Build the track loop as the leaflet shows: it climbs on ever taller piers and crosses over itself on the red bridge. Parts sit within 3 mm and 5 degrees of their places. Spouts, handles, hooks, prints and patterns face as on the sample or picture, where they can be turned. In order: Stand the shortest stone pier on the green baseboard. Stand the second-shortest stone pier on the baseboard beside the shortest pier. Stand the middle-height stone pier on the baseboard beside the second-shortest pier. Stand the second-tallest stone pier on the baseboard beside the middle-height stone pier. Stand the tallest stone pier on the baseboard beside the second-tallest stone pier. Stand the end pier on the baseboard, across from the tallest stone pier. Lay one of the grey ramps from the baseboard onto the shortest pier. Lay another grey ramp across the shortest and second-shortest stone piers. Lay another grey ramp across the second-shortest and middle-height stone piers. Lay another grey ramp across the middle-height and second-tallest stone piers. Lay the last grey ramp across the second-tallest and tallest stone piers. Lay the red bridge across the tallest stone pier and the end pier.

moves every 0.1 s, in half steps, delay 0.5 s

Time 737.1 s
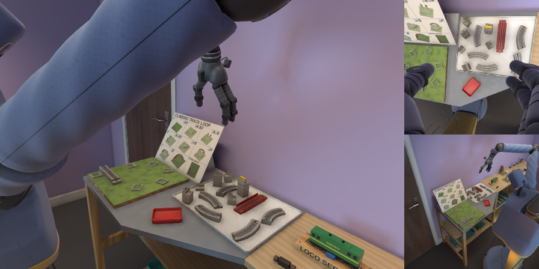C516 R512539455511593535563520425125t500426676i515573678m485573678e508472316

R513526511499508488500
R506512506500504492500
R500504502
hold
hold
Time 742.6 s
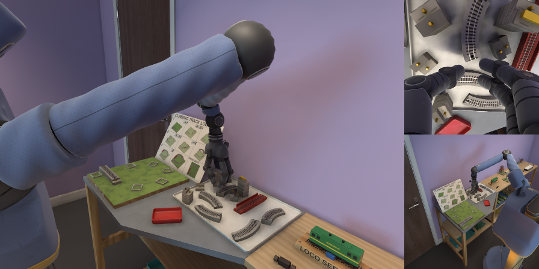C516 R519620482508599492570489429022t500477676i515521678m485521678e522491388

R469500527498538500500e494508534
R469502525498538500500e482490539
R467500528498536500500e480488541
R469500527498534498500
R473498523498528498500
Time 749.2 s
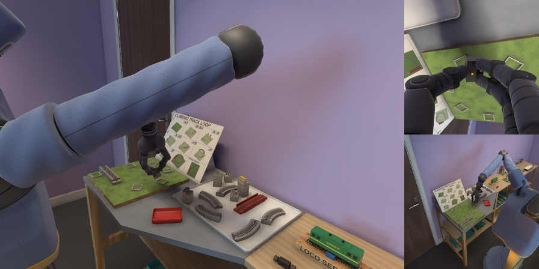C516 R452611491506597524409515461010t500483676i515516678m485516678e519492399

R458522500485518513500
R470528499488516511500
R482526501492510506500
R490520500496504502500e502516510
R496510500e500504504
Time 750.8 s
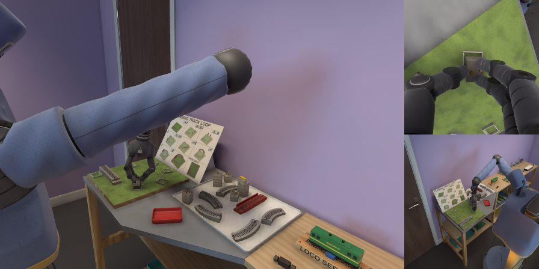C516 R434621490486599499401486494010t500483676i515516678m485516678e517503416

R498510500500500502500
R498510500
R498508500
R498506500
R498504500
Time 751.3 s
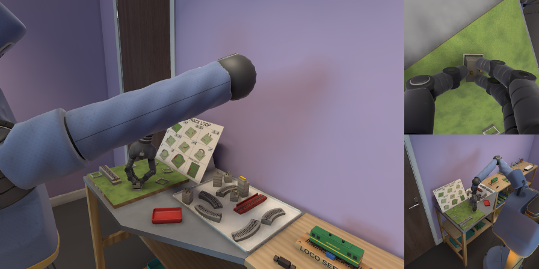C516 R434623489481598499402481494010t500483676i515516678m485516678e519507414

R498502500
hold
hold
hold
hold
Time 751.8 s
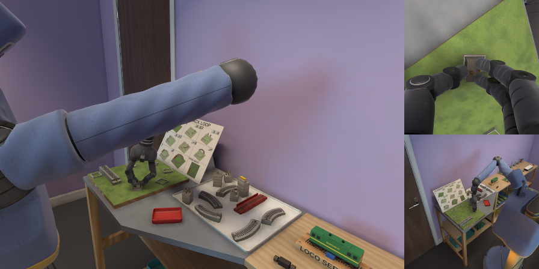C516 R434626490480598499402480494010t500483676i515516678m485516678e520510414

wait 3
R498500500t500521491i500481492m500481492
Rt500506498i500494498m500494498
Rt500499500i500501500m500501500
R498498500t500498500i500502500m500502500
R498488500t500497500i500503500m500503500
R500472500500502498500t500496500i500504500m500504500
R508452498502508494500t500487500i500512500m500512500
R518440495506516490500i500512500m500512500e497452468
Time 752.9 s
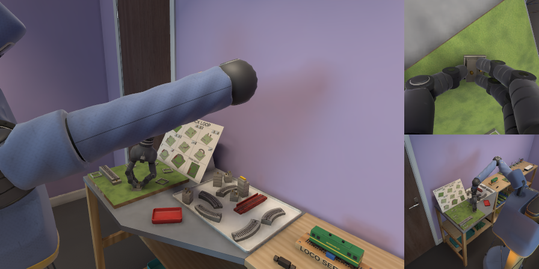C516 R434627490480598499402480494012t500482677i515517678m485517678e520510414

R536438492509524486500e500448452
R552446490511528483500e501454446
R562458489511530481500
R562466489513530481500t500499500
R562474489515530481500
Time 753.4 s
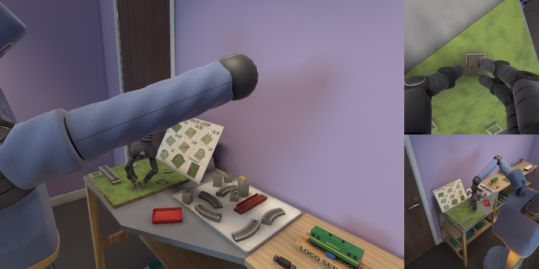C516 R436620489483599501401483497031t500472677i515526678m485526679e520507412

R560478489517532483500
R562482489517532483500
R561486487517532485500
R562488489518532489500e512498449
R564488489518534493500e513504445
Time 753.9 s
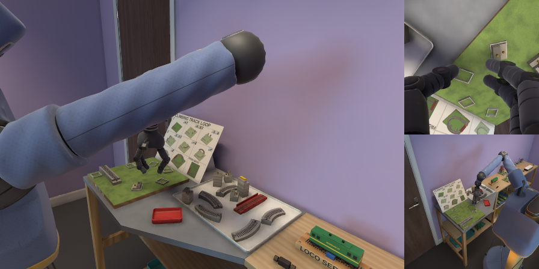C516 R451608487500599515403497522043t500467677i515532678m485532679e520495399

R570488489516534497500e517512439
R572492489514536501500e521518433
R574494489512536505500
R572494489510534510500
R572496489505534516500
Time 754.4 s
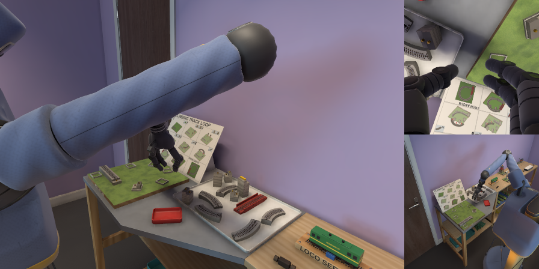C516 R469605485517595528413501550043t500466677i515532678m485532679e523492387

R570498491501532520500
R568500493499530522500
R566500493495530524500e510526457
R566502493493528524500e509522468
R564502493491528524500e507520478
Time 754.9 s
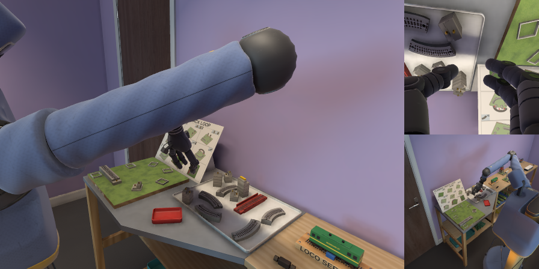C516 R489603482521592532434490574043t500466677i515532678m485532679e527497371

R564506493489526525500
R564510493487526525500e502506502
R566514493485526525500e499494512
R568514493485526525500e499498520
R566522491485524523500e503512528
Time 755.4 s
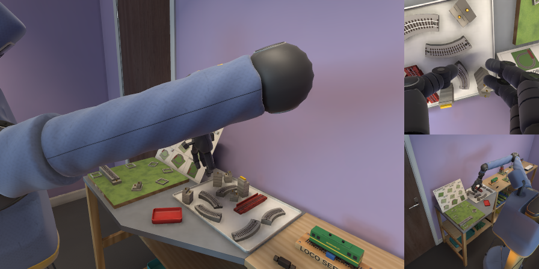C516 R507604480508597524460481590043t500466677i515532678m485532679e531504359

R562530491485522519500e502506534
R550538494487520515500e500500536
R534538496490516510500e501508532
R516532497494510504500
R504524500
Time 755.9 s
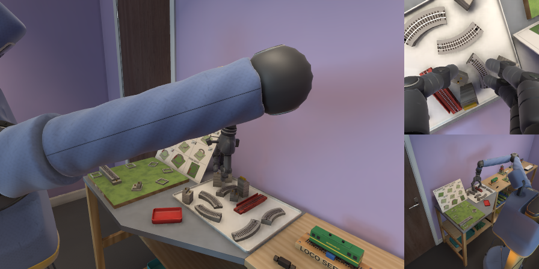C516 R525608478489599512486487598043t500466677i515532678m485532679e531505360

R498510500
hold
hold
hold
hold
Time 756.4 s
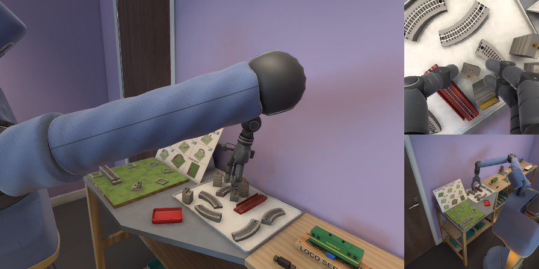C516 R535618476479598505501495600043t500466677i515532678m485532679e531506367

hold
R496510502
R494524504
R496536504
R496536502
R496528500502500500500
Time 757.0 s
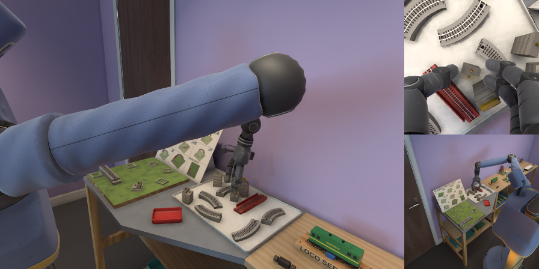C516 R535619476480598505501495600043t500466677i515532678m485532679e532507367

R496516498
R498504500
hold
hold
hold
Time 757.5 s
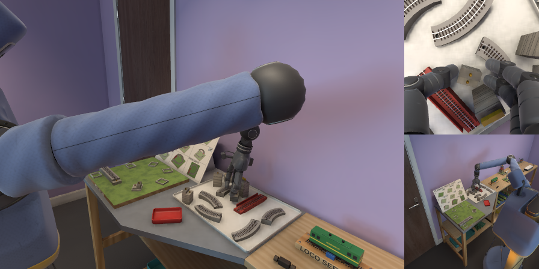C516 R535627477480598505501495600043t500466677i515532678m485532679e533511369

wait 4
R496496500t500505500i500494500m500494500
Re498496506
R496496498t500505500i500494500m500494500
R496494500t500501499i500499499m500498499
R496484498t500512496i500492497m500490496
R496474500500498500500t500523491i500484494m500481493
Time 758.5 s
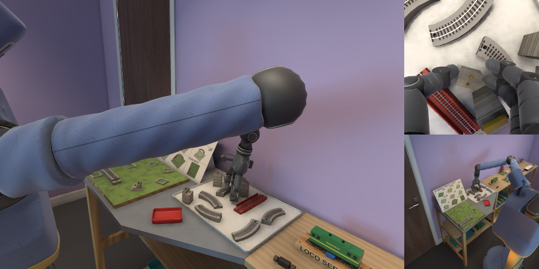C516 R535628477480598506501494600043t500467677i515532678m485532679e533513368

R494468500502490498500t500528489i500480493m500476492
R492466502506480494500t500524490i500487495m500474491
R488464503510472490500t500520492i500494498m500470490
R484462505512466489500t500515495i500501501m500474492
R480466507511464487500t500512496i500504503m500477493
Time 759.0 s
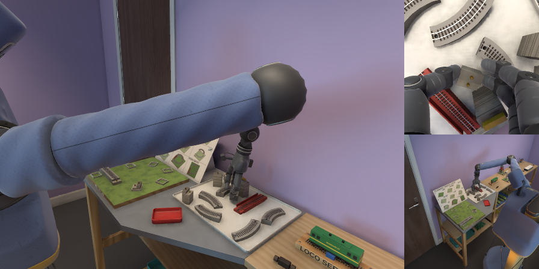C516 R534627477480598506501494600032t500471676i515524677m485528678e533512368

R478470509511466487500t500510497i500506503m500479494e491474488
R474474507509464486500t500508498i500506503m500481495
R472474509509464486500t500507498i500505502m500482495
R472478509509466486500t500506498i500504501m500484495
R474480509509466486500t500505498i500504501m500485496
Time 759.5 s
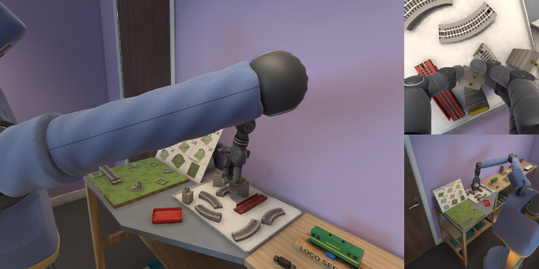C516 R532618477485598509478488597019t500477675i515507672m485531679e532506365

R474482509509464486500
R472484509509464484500t500507498i500501500m500484495
R472486509507466484500t500511497i500498499m500483495e494484496
R470486509505466484500t500512496i500497499m500482495e492480500
R472488509505466484500t500513496
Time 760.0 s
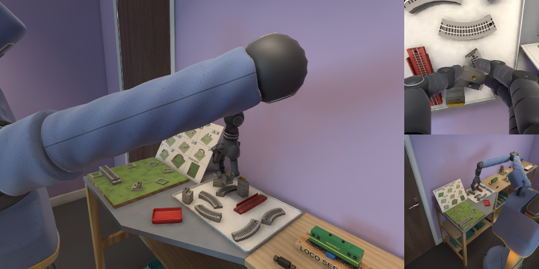C516 R526612480494599514447485583025t500475676i515515675m485530679e529500362

R472490509505464482500
R474488509505464482500t500511497
R474488509503466482500t500510497i500501500m500484495
R474490509503466482500t500509498e492486508
R472492509501466482500t500508498i500502501m500485496e492484506
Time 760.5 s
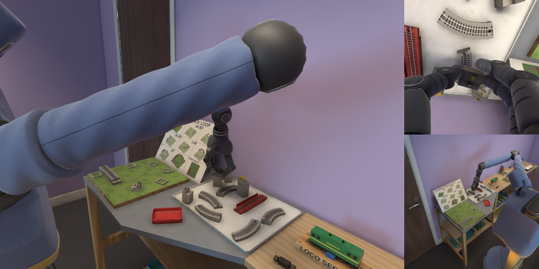C516 R520609482503598521421489561025t500474676i515515675m485529679e527495361

R472492509501466482500m500484496e494488508
R472492509501464482500m500486496e494490508
R474492509499464482500t500508497i500502500
R474494507497466482500t500507498m500487497
R474494509497466482500t500506498i500502501
